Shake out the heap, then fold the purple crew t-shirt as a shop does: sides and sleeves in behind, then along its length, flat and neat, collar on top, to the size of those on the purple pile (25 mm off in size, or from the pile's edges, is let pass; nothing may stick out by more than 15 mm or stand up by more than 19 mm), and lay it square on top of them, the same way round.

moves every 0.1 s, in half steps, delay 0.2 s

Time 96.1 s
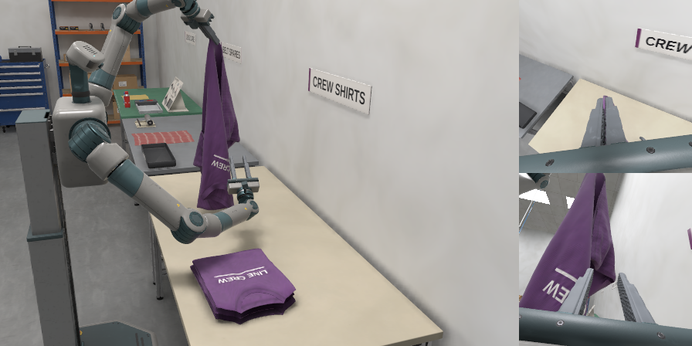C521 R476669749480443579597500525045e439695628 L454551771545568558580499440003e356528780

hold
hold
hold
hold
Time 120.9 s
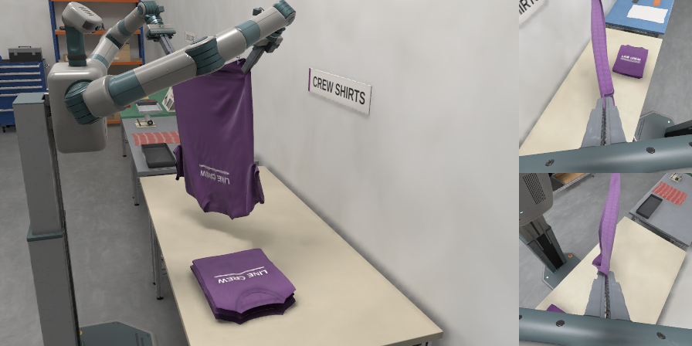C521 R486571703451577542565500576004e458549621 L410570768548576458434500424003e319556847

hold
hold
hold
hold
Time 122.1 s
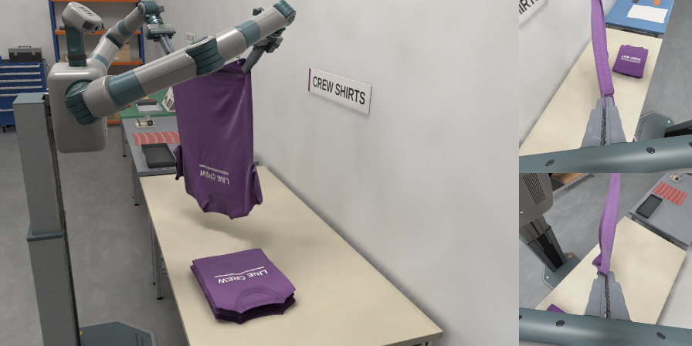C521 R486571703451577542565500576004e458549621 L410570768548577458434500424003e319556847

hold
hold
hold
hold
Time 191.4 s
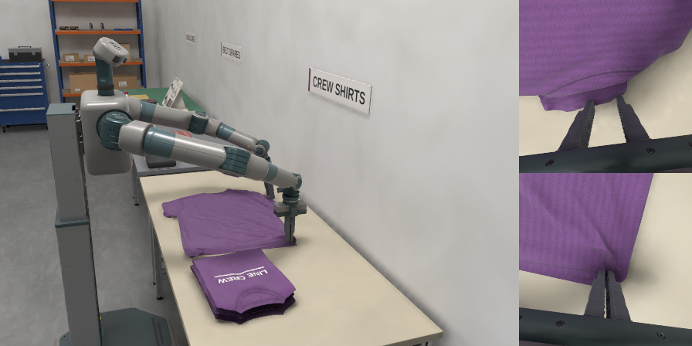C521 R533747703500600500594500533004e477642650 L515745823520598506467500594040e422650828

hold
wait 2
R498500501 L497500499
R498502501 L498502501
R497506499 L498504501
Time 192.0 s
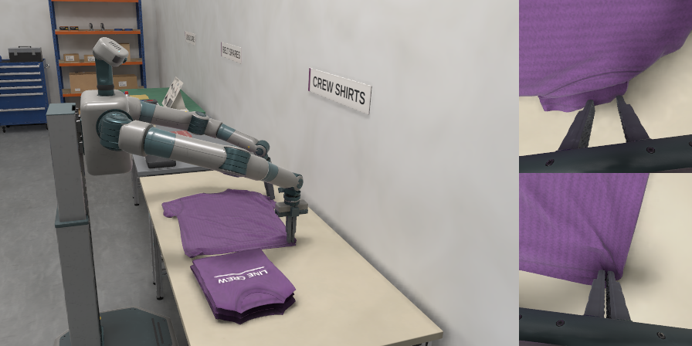C521 R534747704500600500594500533004e477642651 L515746823520598507467500594040e422650827

R496506500 L498504501
R497506499 L497504499
R497504499 L497504499
R497504499 L497504499
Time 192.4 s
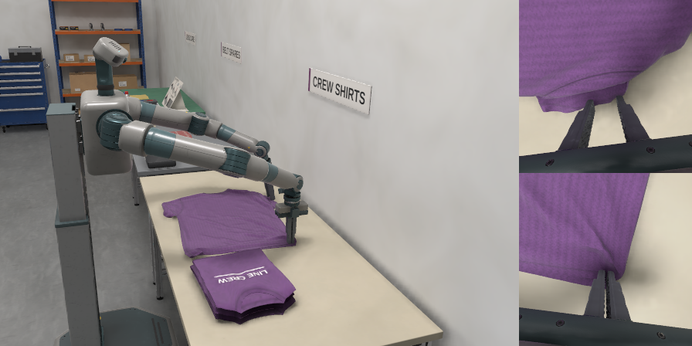C521 R534748704500600500594500533004e477643651 L516747823520598506467500594040e422651826

L497504499
L497504499
R497502499
L497502499500500500495
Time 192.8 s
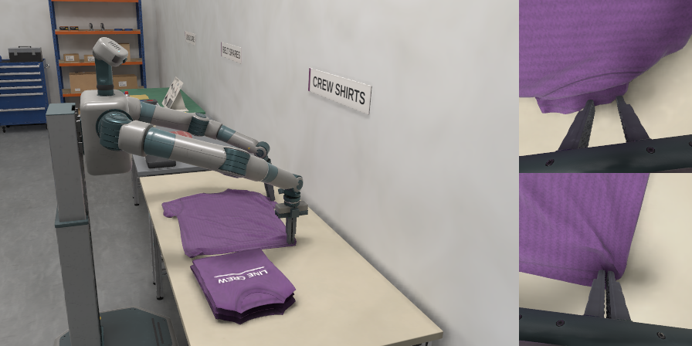C521 R535748704501600500594499533004e477643652 L516748823520598506467500594040e422652826

hold
R500502500 L497502499500500500492
R504502500
R507502501 L497502502500500500497
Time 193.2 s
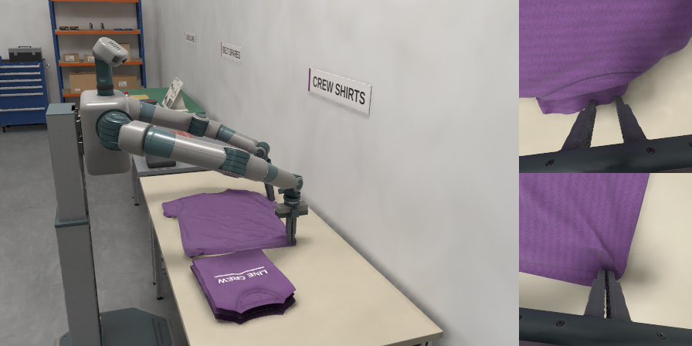C521 R535748704501600500594499533004e477643652 L516748823520598506467501594029e422652825

R508502502
R508502502 L497502502500500500493
R508502502
R507502501 L497502502503500501496
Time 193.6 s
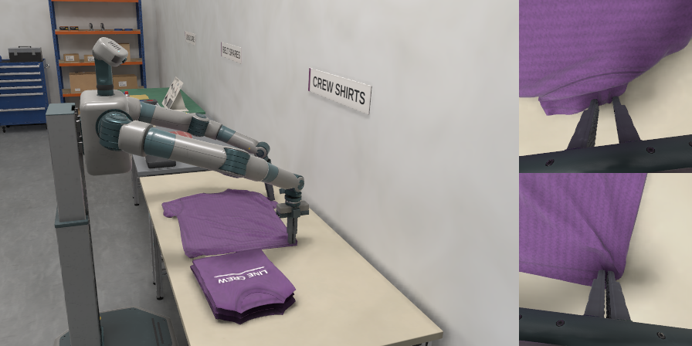C521 R536748704500600500594500533004e477643653 L516748823520598506467501594019e422652825

R507502501
R507502501 L497504502503500501494
R508502502 L497504502500500500500
R508502502 L496502500500500500497
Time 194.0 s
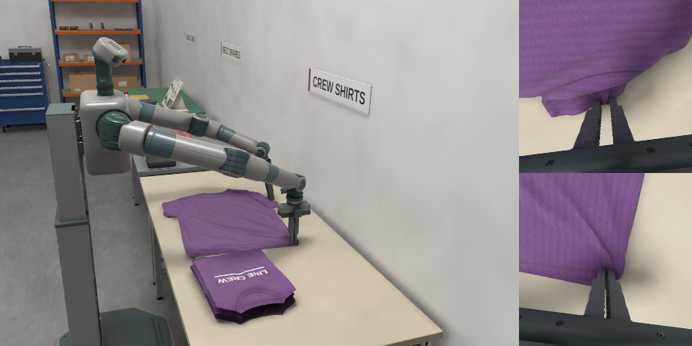C521 R537748704500600500594500533004e477644655 L516748823520598507467500594010e423652825

R507502501
R507502501
R507502501 L495504503
R507502501
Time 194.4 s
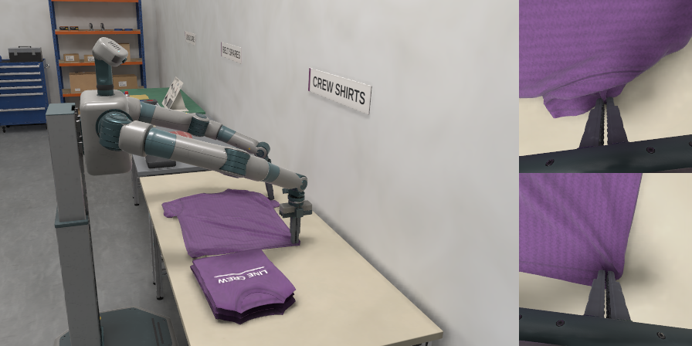C521 R539748705500600500594500533004e477645656 L516748823520598507467500594006e423652825

R504502500
R502504499 L494502501
hold
hold
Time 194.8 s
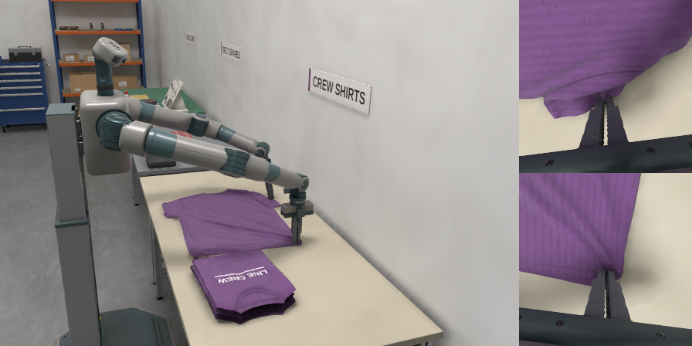C521 R540748705500600500594500533004e477645658 L516748823520598507467500594006e423652825

L497504502
hold
R497502499
hold
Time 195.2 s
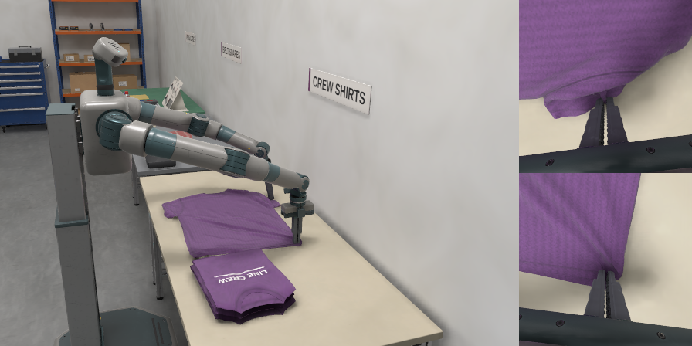C521 R541748705501600500594499533004e477646659 L516748823520598507467500594006e422652825

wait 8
L499500503
L502496503
L507490505
L510486506502500499500
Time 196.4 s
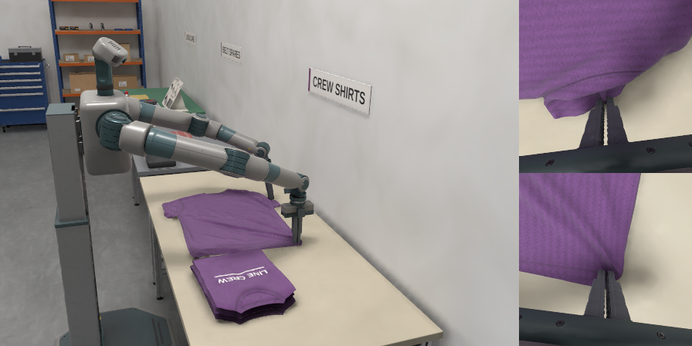C521 R541748705501600500594499533004e477646659 L516748823520598506467500594006e423652824

L518486508503500494500
L523488508505500488495
L528490509505500484500
L529492511506500483500
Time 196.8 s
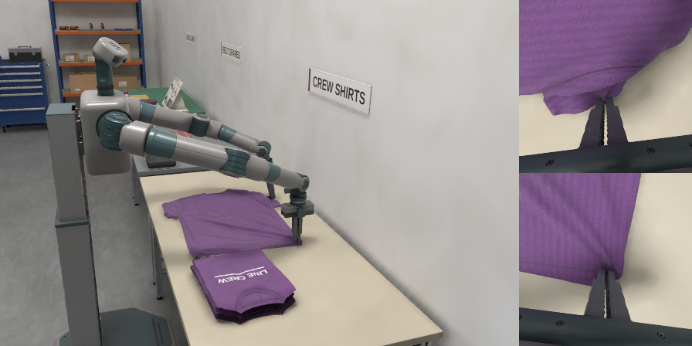C521 R541748705501600500594500533004e477645659 L518746824520598507467500594006e424651823

L532492512506500483500
L532494512506500483500
L532494512505500481500
L529494511505500481500
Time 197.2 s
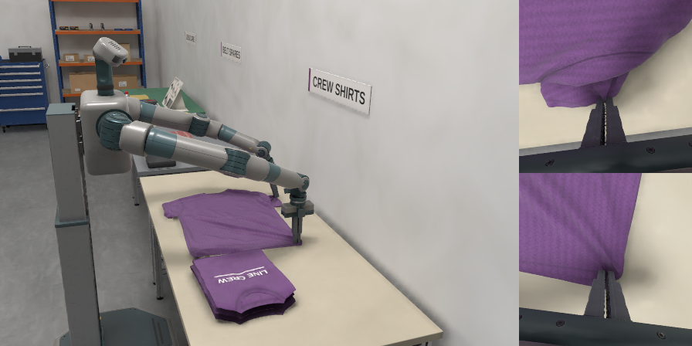C521 R541748705501600500594499533004e477645659 L523745826528595510467500594004e423651823

L529494511506500483500
L525492509506500483500
L523494508506500485500
L516494505505500488500
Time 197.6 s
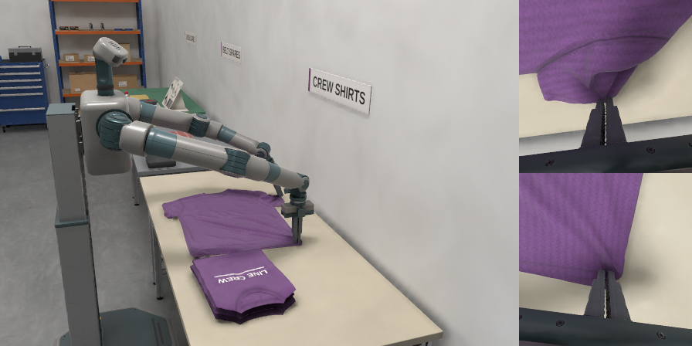C521 R541748705501600500594499533004e477645658 L529745828538592513467500594004e423652823

L509496504
hold
hold
hold
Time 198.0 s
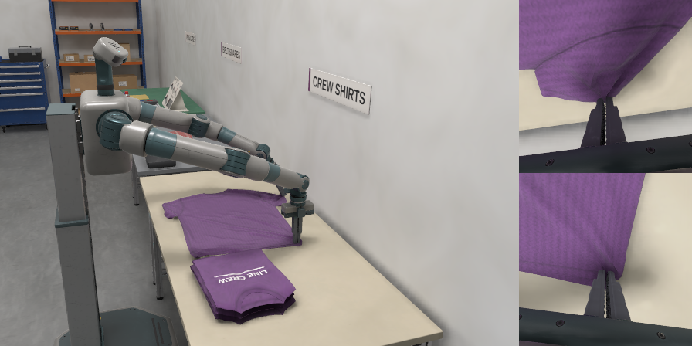C521 R541748705501600500594499533004e477645658 L532744829544589516467500594004e423653823

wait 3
R497498499
R496498497
R496494497
R496490497501500502505
R498488501 L496496500
R501486502500500500507
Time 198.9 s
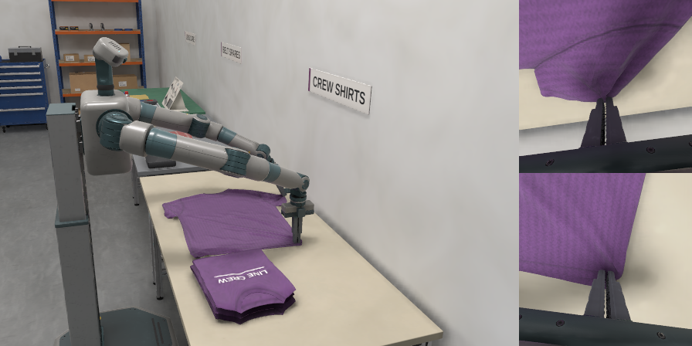C521 R541748705500600500594500533004e477645658 L533744829544588516467500594004e423653823

R504488507
R505490509500500500508
R508492510
R508494510500500500509
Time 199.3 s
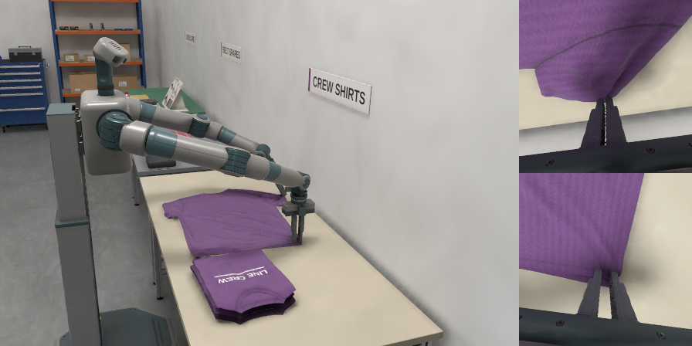C521 R541746705500600500594500533023e477645659 L533744829544588516467500594004e423653823

R508494510
R506494510
R505498509
R503502505
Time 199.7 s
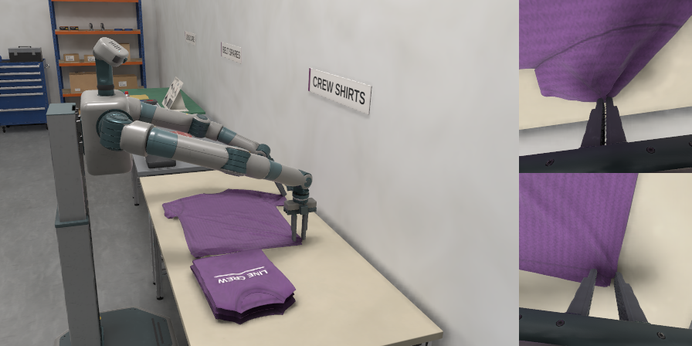C521 R543746707500600500594500533032e477645662 L533744829544588516467500594004e423653823

R499508503
R498510501
R497508499
R497506499
